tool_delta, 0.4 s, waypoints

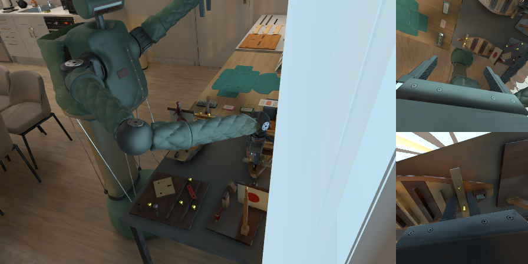R 199 829 904, 2 100 0, -38 0 -93, 25. L 13 284 1346, 0 100 0, -26 0 -96, 110. Camera 907, -5 58 81, 100 8 0

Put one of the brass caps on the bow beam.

R484518463500500500508 L500500500
